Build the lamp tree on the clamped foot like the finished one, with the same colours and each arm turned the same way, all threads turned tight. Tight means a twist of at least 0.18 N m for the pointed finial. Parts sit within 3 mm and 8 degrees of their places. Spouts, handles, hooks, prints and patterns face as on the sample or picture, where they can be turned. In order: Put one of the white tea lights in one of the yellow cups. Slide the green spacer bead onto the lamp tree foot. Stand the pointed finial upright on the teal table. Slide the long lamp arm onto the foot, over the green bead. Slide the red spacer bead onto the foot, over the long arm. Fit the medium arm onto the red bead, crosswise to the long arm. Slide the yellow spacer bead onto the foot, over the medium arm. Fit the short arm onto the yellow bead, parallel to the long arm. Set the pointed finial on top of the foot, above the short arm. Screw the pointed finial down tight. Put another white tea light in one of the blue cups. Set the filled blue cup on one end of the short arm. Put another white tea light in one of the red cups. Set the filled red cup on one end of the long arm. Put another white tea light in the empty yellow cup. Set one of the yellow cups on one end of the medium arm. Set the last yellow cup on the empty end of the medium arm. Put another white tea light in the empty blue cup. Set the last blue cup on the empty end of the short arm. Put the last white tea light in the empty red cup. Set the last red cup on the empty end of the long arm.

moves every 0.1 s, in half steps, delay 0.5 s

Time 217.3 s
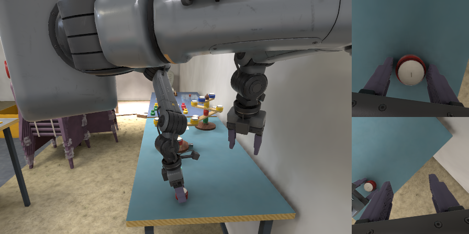C519 R552574391514597522586500448062e556491306 L506632408525597502507500400051e479520467

hold
L484496499
L465490499
L449484509501502498500
L444480524
L445478552500504500500
L451480581499508502500e440486594
L457482595499510502500e408498615
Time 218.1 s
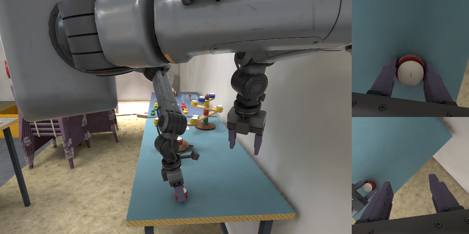C519 R552574391514597522586499448062e556491306 L505632408525597502507500400046e478521468

L458484598500510500500e390500612
L458484596500510500500e374500602
L461484595500510500500e370490588
L460484596500510500500e367482573
L460484598500510500500e366478556
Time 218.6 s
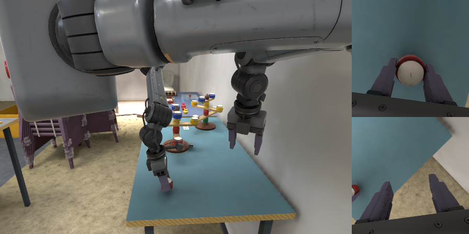C519 R552574391514597522586499448062e556491306 L490627419526597501503500400046e471517482

L460484596500508500500e364478544
L462484597500508500500e367480528
L460484598500510500500e379470516
L460484598500510500500
L460484596500510500500
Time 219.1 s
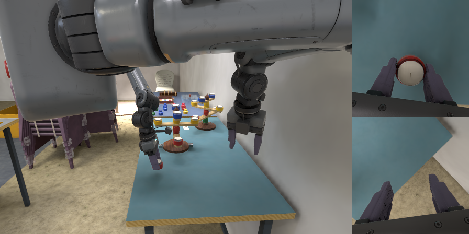C519 R552574391514597522586500448062e556490306 L479622446526597498494500400046e436515508

L460484596499510502500
L466484598501510503500e420486489
L474482601502510501500e435488487
L484482602500510500500
L500480603500510500500
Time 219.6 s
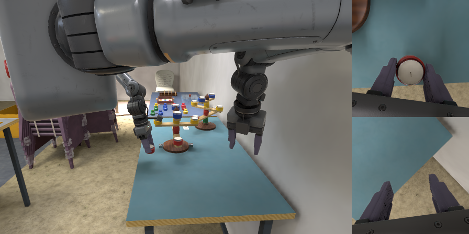C519 R552574391514597522586500448062e556490306 L468617473526597496485500401046e401507516

L518480600500510500500
L532482596500512500500
L548482591502512501500
L561482583502510501500
L572484576500510500500
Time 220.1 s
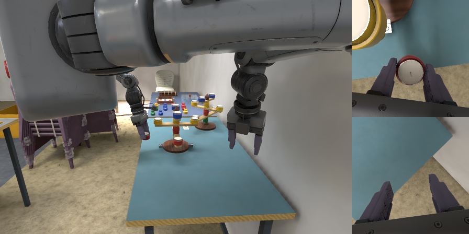C519 R552574391514597522586500448062e556491306 L460612501525597493475500403046e382502513

L575486573500510500500e596494510
L576486571502508501500
L573484566502508501500
L555488549500506500500
L537492535502504501500
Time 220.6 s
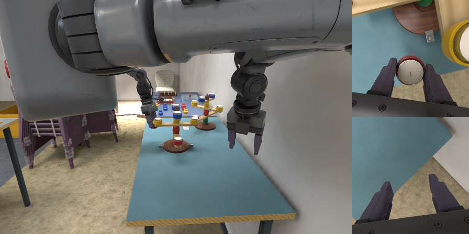C519 R552574391514597522586499448062e556491306 L470607527524597491465500406046e392501515

L517498518
hold
hold
hold
hold
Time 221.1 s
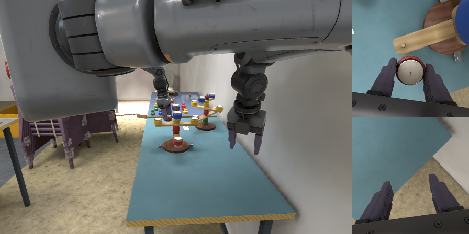C519 R552574391514597522586499448062e556491306 L489603545523597488457499410046e418501516

hold
L514506494497500497500
L530512486496500494500
L534518486497500495500
L529522488499500496500
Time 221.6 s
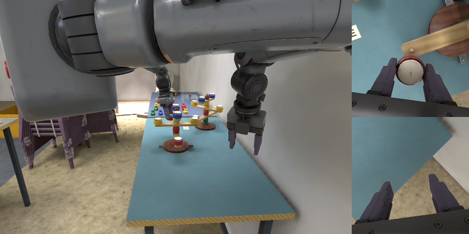C519 R552574391514597522586500448062e556491306 L492603547523597489456500410046e421501515

L514520494
L503514497
L500512500
L500516500
L500522500
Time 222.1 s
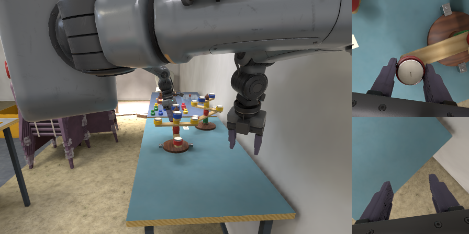C519 R552574391514597522586499448062e556491306 L498606545526596487456499410046e425504514

L500518500
L500514500
hold
hold
L500506500
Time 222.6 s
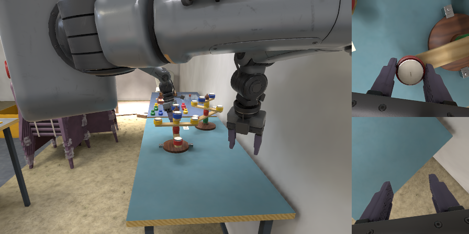C519 R552574391514597522586500448062e556491306 L499610544526596487456500410046e427506513

L500500500
L500498500
hold
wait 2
L500498500500500500516
hold
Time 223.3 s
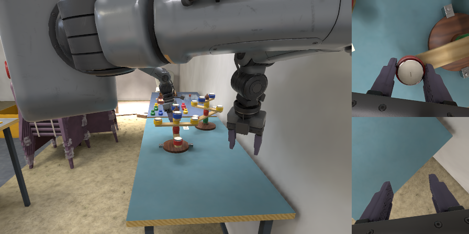C519 R552574391514597522586500448062e556491306 L499610544526595486456499410046e427507513

hold
hold
hold
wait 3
L495486503
L490468505
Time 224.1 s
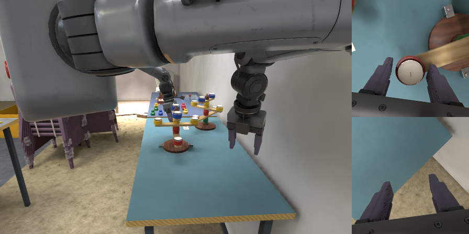C519 R552574391514597522586500448062e556491306 L499610544526596487456500410062e427506513

L477454513
L460448519500498500518
L443444528500494500500
L433446533500494500500
L430450534498494499500
L433456531498494499500
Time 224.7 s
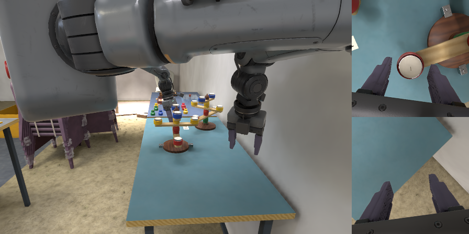C519 R552574391514597522586500448062e556491306 L497605545526596487456500410062e425504514

L448466525500496500500
L467478517499498502500
L485490508499498502500
hold
hold
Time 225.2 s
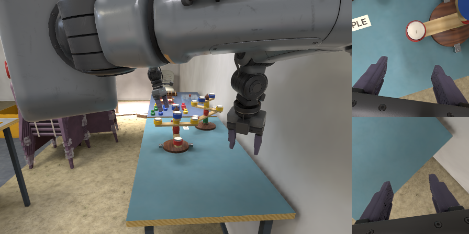C519 R552574391514597522586500448062e556491306 L480590553528595488461500408080e408496517

hold
hold
hold
hold
hold
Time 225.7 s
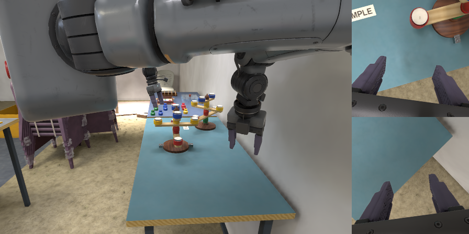C519 R552574391514597522586500448062e556491306 L474586556527596489463500407080e402494517

hold
hold
hold
hold
hold
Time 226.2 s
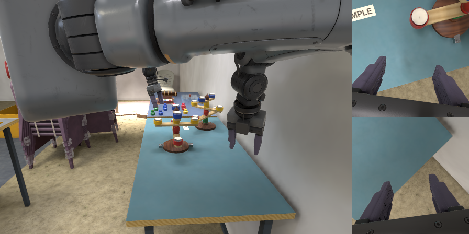C519 R552574391514597522586500448062e556491306 L474586556527596489463500407080e402494517

hold
hold
hold
hold
hold
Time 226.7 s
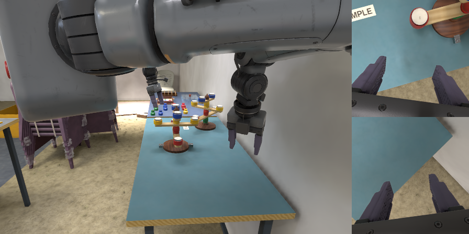C519 R552574391514597522586500448062e556491306 L474586556527596489463500407080e402494517

done
